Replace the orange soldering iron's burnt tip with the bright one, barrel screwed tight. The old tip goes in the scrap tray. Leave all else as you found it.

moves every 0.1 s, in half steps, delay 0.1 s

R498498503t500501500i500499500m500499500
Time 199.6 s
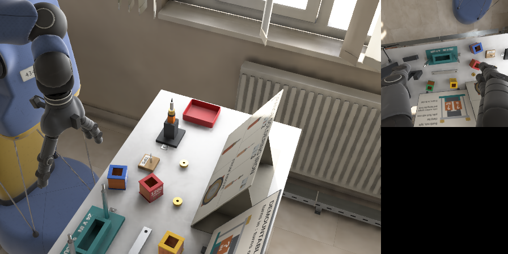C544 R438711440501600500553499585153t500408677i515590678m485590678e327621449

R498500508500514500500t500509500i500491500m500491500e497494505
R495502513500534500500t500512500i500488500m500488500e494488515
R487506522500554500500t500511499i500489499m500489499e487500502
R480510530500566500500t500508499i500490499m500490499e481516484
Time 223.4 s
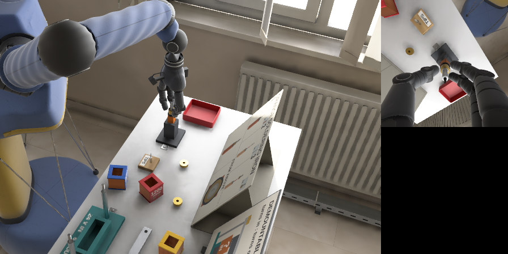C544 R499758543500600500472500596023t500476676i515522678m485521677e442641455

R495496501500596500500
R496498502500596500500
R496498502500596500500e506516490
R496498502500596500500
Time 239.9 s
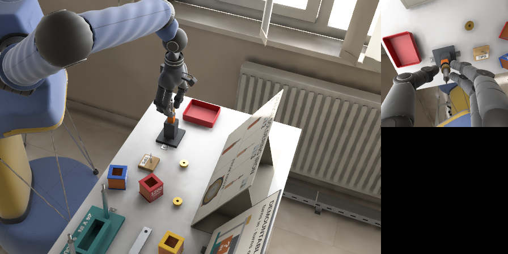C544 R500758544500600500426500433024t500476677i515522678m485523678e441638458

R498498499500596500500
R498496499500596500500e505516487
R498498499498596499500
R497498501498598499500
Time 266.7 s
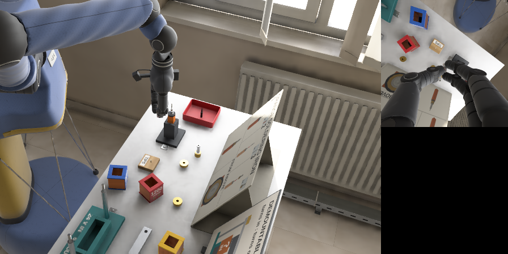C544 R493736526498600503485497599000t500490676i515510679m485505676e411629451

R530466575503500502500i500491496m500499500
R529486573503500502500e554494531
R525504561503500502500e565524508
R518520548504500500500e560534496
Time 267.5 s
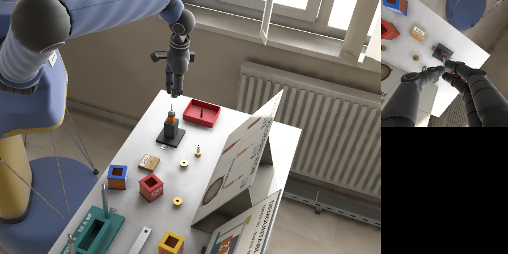C544 R501741544496600506485493599000t500489676i515510679m485505676e429629460

R499508502t500501500i500495498m500502501
R497502501
Rt500502499
R497498501
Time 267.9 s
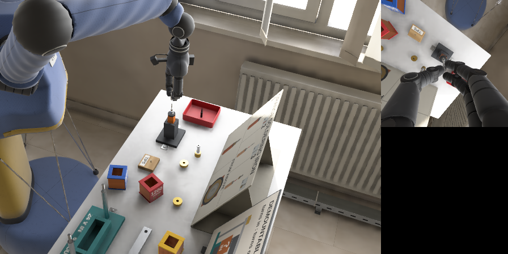C544 R501742543496600506485493599000t500488676i515510679m485507677e430630459

hold
hold
hold
R498502503
R498506503498500499500
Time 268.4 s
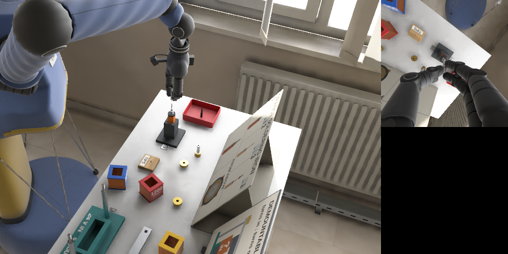C544 R501742543496600506485493599000t500488676i515510679m485507677e430630459

R498508503
R498508503
R499508502
R497508501
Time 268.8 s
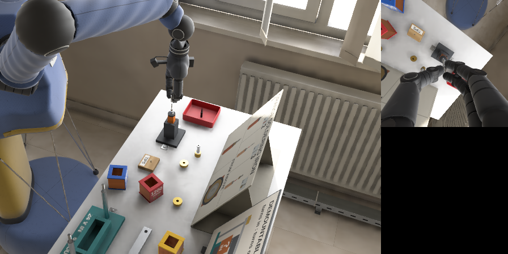C544 R501745544496600506485494599000t500488676i515510679m485507677e432631459

R497508501
R496508502
R498508503
R498508503
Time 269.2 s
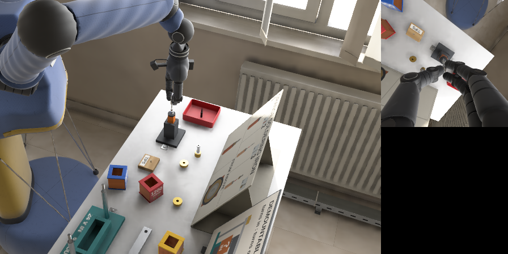C544 R501747544496600506485494599000t500488676i515510679m485507677e433631459

R497508501
R497508501
R497508501
R499508502
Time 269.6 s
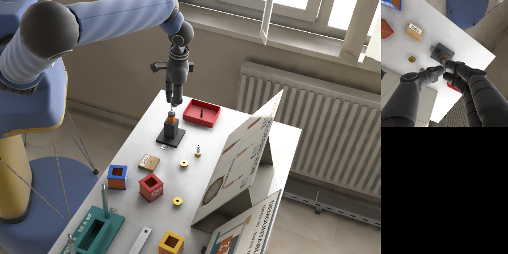C544 R501750544496600506485494599000t500488676i515510679m485507677e434632459

R499508502
R496508502
hold
hold
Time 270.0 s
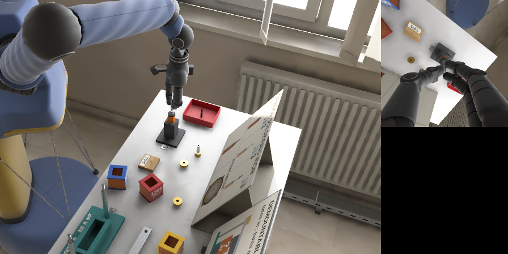C544 R501752544496600506485494599000t500488676i515510679m485507677e434633459

hold
Rt500501500i500497499
Rt500501500i500499500
Rt500498500i500502500m500502500
Rt500497500i500503500m500503500
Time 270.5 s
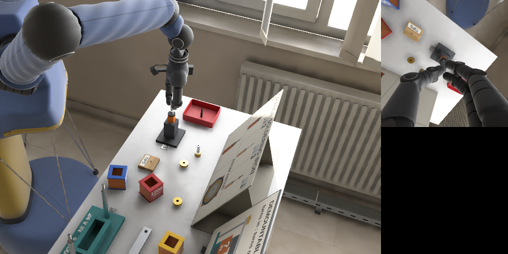C544 R501752544496600506485494599000t500488677i515510679m485507677e434633459

Rt500496500i500504500m500505500
R499498502t500492500i500508500m500509501
Rt500490500i500511499m500513501
hold
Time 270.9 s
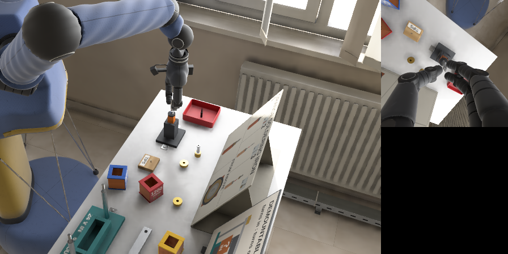C544 R501752544496600506485494599016t500479677i515518679m485516678e435633459

hold
Ri500502500m500503500
hold
hold
hold
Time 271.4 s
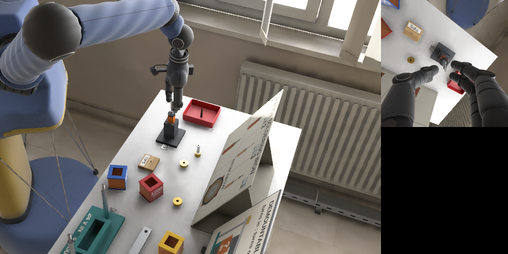C544 R501752544496600506485494599026t500475677i515523678m485523678e435633459

hold
R497492501
R497486501
R498478503
R498472503
R498462503
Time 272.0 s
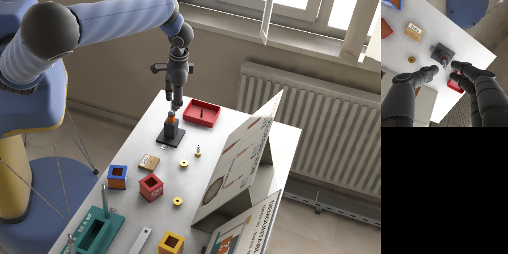C544 R501748544496600506485494599026t500475677i515523678m485523678e433631459

R497454501500498500500
R500446500500486500500e480486502
R505440496501468498500e479482508
R518444485499450497500e479476513
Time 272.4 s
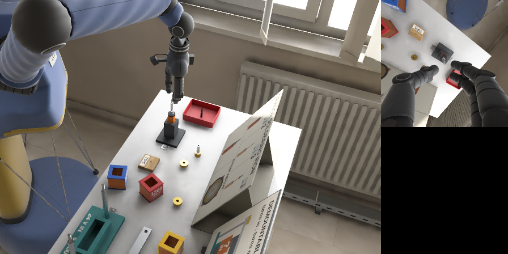C544 R501739543496600506478493597026t500475677i515523678m485523678e428628460

R534456469499438497500
R548478458500432496500
R551504453500426496500
R547526456500418496500
